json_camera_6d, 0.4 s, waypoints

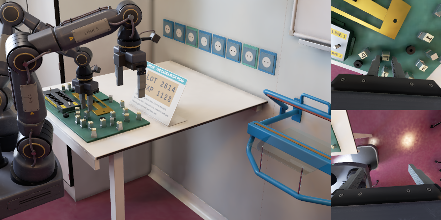R -107 -69 1327, -2 91 41, 60 34 -73, 110. L -335 -12 1862, -1 91 41, 83 23 -50, 28. Base. Camera 818, 1 -91 -41
{"right": {"position": [-0.107, -0.069, 1.327], "rotation": [0.803, -0.232, 0.549, 0.596, 0.337, -0.729], "gripper": 0.110}, "left": {"position": [-0.335, -0.012, 1.862], "rotation": [0.554, -0.334, 0.763, 0.833, 0.235, -0.501], "gripper": 0.028}, "base": [0.000, 0.000, 0.000]}

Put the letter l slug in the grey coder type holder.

{"right": {"position": [-0.106, -0.068, 1.327], "rotation": [0.803, -0.233, 0.549, 0.596, 0.336, -0.729], "gripper": 0.110}, "left": {"position": [-0.335, 0.012, 1.873], "rotation": [0.557, -0.331, 0.762, 0.831, 0.238, -0.503], "gripper": 0.028}, "base": [0.000, 0.000, 0.000]}
